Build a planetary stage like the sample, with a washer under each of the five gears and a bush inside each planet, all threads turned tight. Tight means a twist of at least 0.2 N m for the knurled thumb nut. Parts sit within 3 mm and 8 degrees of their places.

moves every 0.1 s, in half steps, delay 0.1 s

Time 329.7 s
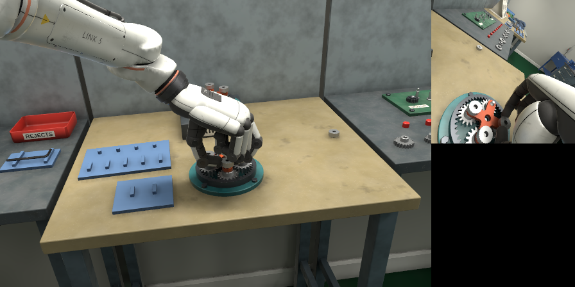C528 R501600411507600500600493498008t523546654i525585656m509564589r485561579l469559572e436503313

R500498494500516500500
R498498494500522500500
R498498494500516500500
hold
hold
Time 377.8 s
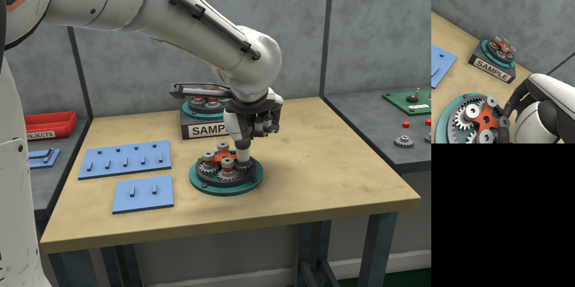C528 R509600422502600506514493599009t519544654i525584656m509564589r486561579l469559572e464498299

Rt500499500i500501500
Rt501499499i500502499
Rt501497500i500502500
Rt503495501i499507500m500498507r500499502l500499502
Rt504496501i499507500m500499508r500497509l501497508
Rt503499500i499504500m500499508r500498507l500498505
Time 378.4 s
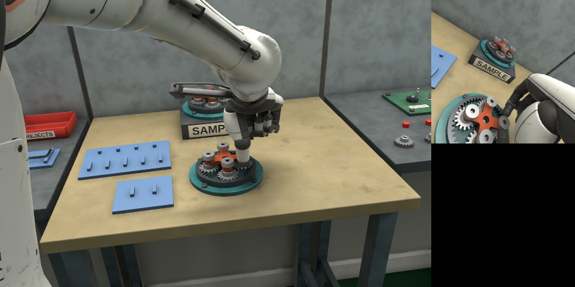C528 R509600421502600506514493599016t521539655i525591656m509563593r486560581l469559573e464498299

Rt502502500m500500508l501498508
R499498498498492501500m500499508r500500503l501499506
R499500498498478501500t501501500
R502500499500468500500r500500503
R502498499502466501500m499500501r500500503
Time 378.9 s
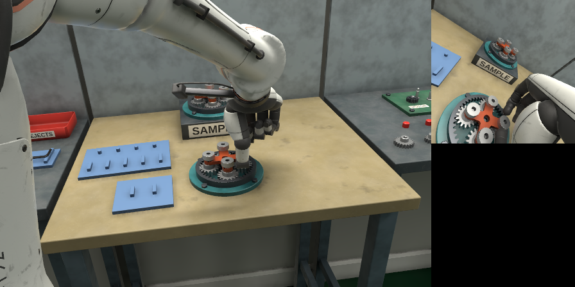C528 R508600421501600505506495600016t523540655i524593656m509562604r486558589l470556583e465499301

R500496500501466502500
R500496500501466502500m500500501r500500503
R500498500501466502500r500499502
R502500499501466502500
R502500499500474500500
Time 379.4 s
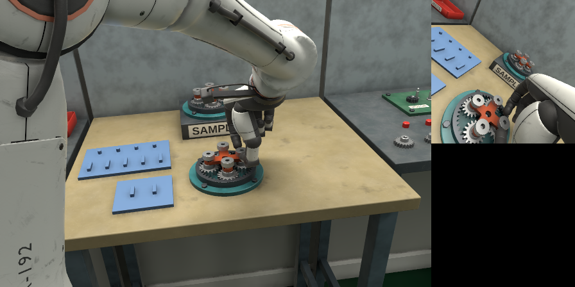C528 R508600422499600506474494596016t524540655i524593656m509561605r486558593l470556584e470501306

hold
hold
R499498498
hold
Rt501505500i501495500
hold
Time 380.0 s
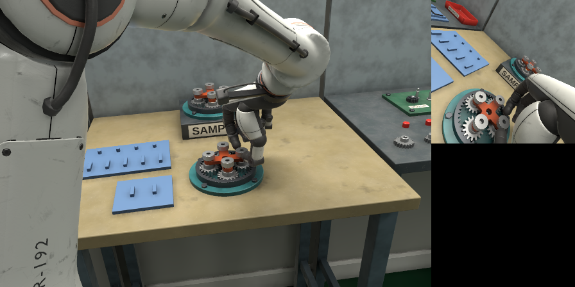C528 R509600422499600506463494593016t524540655i524593656m509562605r486557594l470556584e473502309

hold
Rt500498500i500495500
Rt500497500i500495500
Rt500498500i499500500
Rt501510496i502492495m500500498r499500498l500500499
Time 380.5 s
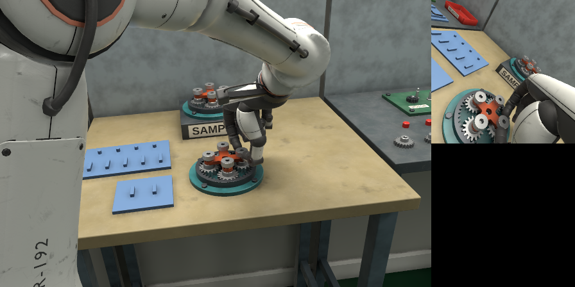C528 R509600422498600506463494593011t524542655i525587657m509562605r486557594l470556584e473502309

Rt502520492i503483491m500499495r500500496l501500496
Rt502516494i503486493r500500496
Ri503486494m500500495r500500496l501501496
R499496498500506500500t502515494i503485493m500500495r500500496l501501496
R499498498500516500500t502517493i502484492r500500496
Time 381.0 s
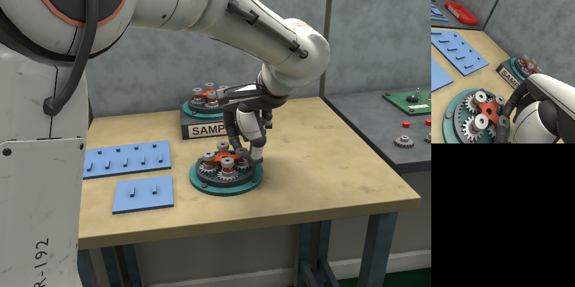C528 R509600422499600506463494593007t524545654i526585655m509561600r486557589l470556580e473502309

R497498497500522500500t502518493i502482492m500500496r500501496l500501497
R499498498500522500500t503519492m500500496r500501496l500501497
R499498498500522500500t505521491i504480490m500500496r499501496l500501497
R499498498502524499500t506524489i505477488m500501496r499501497l500501497
R498498499501524498500t506525488i505476486r499501497
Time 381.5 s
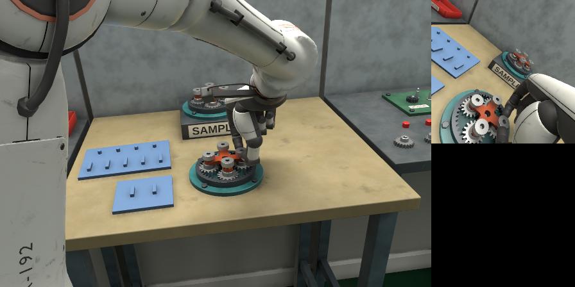C528 R509600422499600506483494598007t522545654i525585656m509561592r486558582l470558574e469500304

R497498497499524498500m500502498r500502498l500501498
R498498499500522500500m500502498l500501499
R498498499500522500500r500502499
R498498499499524498500
R499498498499524498500
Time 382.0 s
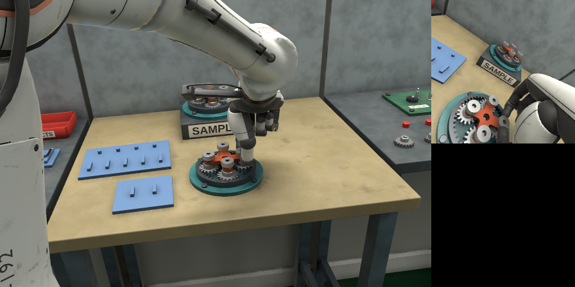C528 R509600421500600506505494600008t520546654i526584656m509564589r486560580l469559572e465499301

R499498498501516498500t509525488i504477487r499501499
hold
R499498498500502500500
hold
Rt510524489r500501500
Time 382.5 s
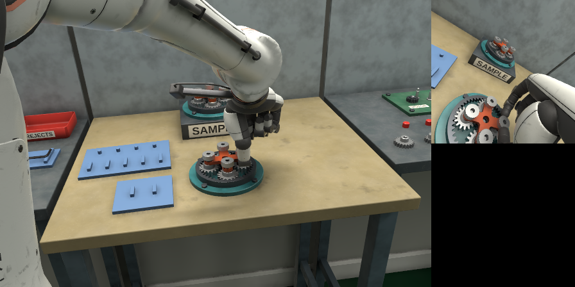C528 R509600421501600506514494599007t519546654i527584656m509564589r485561579l469560572e464498299

Rt505512496i500489495
Rt500499500i500499500r500500499
Ri500501500r500499500
Rt500499500i501501500
Rt500499499i500502499
Rt501497500i500503500
Rt503495501i498507500m500498507r500499502l500499502
Rt504496500m500497510r500498509l501497507
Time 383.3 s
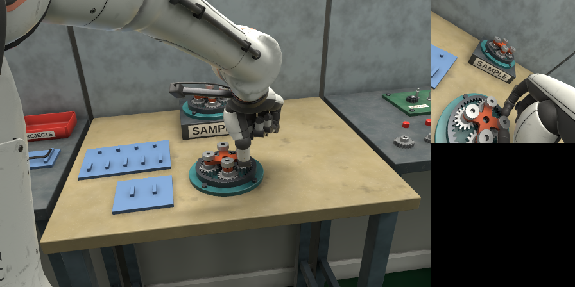C528 R509600421501600506514494599012t518542654i527588656m509564589r486560580l469560572e464498299

Rt504499500m500499512r500498507l501498505
Rt503501500i499500500m500500509r500499505l501498508
R499498498500492500500m499501506r500500503l501499506
R499498498500480500500r500500503
R502498499500472500500m500500502r500500503
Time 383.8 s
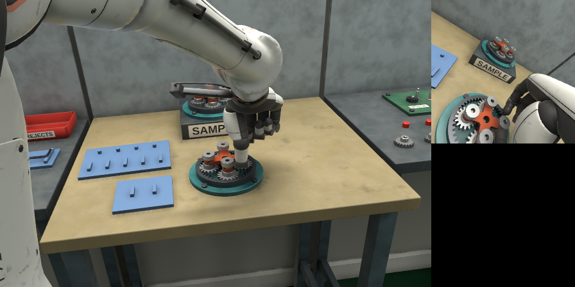C528 R508600421501600506512494599016t524540654i525593656m509562603r486558588l469556582e465499300

R502498499500470500500r500500503l501500501
R500498500501470502500r500500503
R500498500501470502500r500500503l500500501
R500498500501470502500
R502500499501470502500
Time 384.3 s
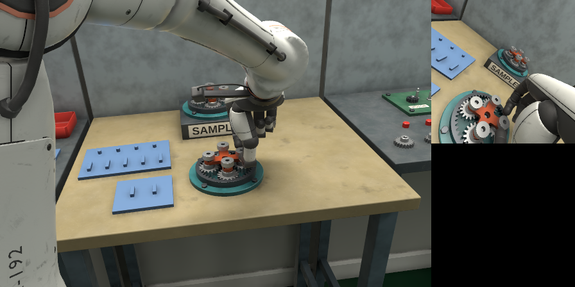C528 R509600421500600506484494598016t524540655i525593656m509562605r486557593l470556584e469500304

R502500499501478502500
R500500500500490500500
R499498498500498500500
hold
hold
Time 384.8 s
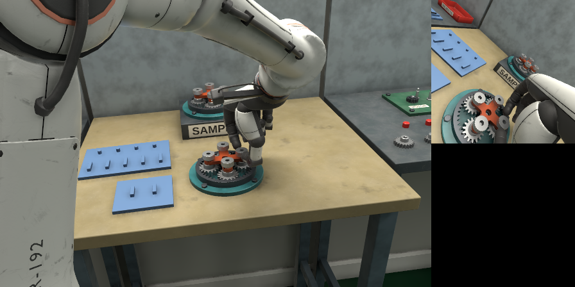C528 R509600422499600506468494594016t524540655i525593656m509562605r486557594l469556585e472501308

Rt500505500i500495500
hold
Ri500495500
Rt500498500i500495500
Ri500499500
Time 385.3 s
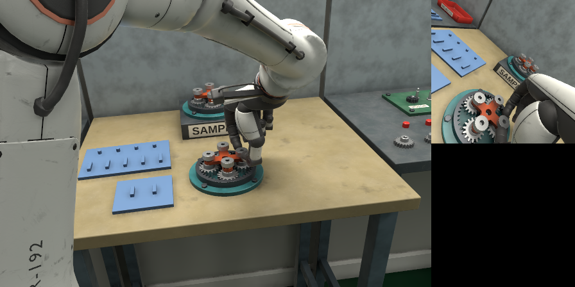C528 R509600422498600506468494595011t524543655i525588657m509562605r486557594l469556585e472501308

Rt502509496i502491496m500500498r500500498l501500498
Rt502519492i503483491m500499495r500500496l501500496
Rt502516493i503486492r500500496l501501496
R499498498500506500500t501511496i502489495m500500495r500500496l501501496
R499498498500514500500t502514495i502487494m500500495r500500496l501501496
R499498498500518500500t502513496r500500496
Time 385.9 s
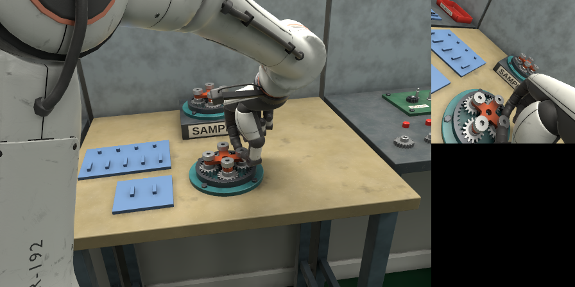C528 R509600422498600506471494596008t524545654i526585656m509561599r486557589l470557580e471501307

R499498498500520500500t502511496i502489495m500500496r500501496l500501497
R499498498499522498500m500500496r500501496l500501497
R498498499501522498500m500500496r500501496l500501497
R499498498502520499500t503512495m500501496r499501496l500501497
R499498498500520500500
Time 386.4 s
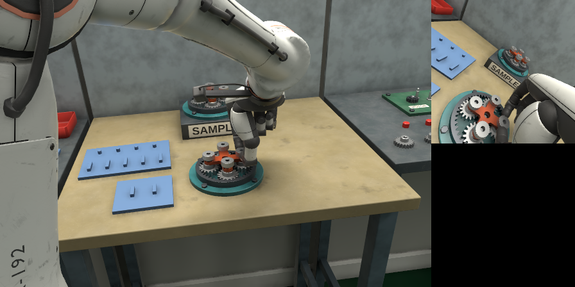C528 R509600422500600506490494599008t522545654i525585656m509561592r486558582l470558575e468499303

R498498499500522500500t504513495i502488495m500502498r499502498l500501498
R498498499499522498500m500502498
R499498498499520498500t505515494i503486494r500502499
R499498498502520499500t505518493i503484492
R499498498502516499500t505515494i502486494r500501499
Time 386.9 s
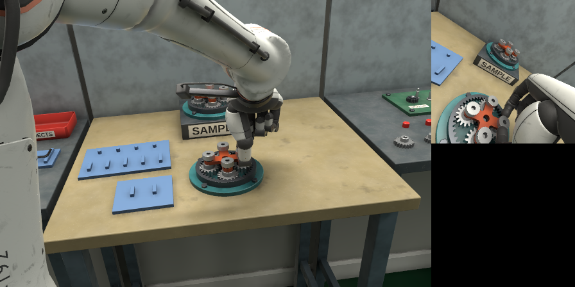C528 R509600421501600506510494599008t522545654i527585656m509564589r486560580l469559572e465499300

Rt506518493i502484492
Rt506520491i502482490
Rt507523489i503480488
Rt507524489i504479488
R499498498t504512495i502489495
Rt500499500i500500501
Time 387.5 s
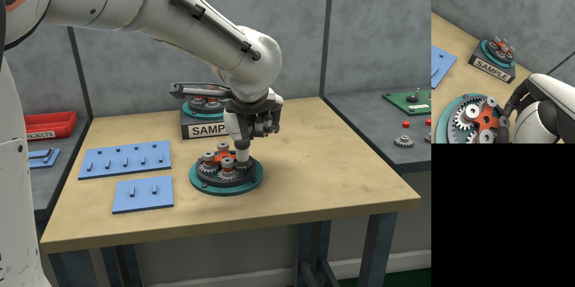C528 R509600421501600507514493599009t521544654i525585656m509564589r486561579l469559572e464498299

Ri500501500
Rt501498500i500502500
Rt501498500i500502499
Rt501497500i500503500
Rt501496500i499506500m500498507r500497504l500499502
Rt502498500m500497510r500497509l501497507
Rt502500500m500499512r500497509l501498505
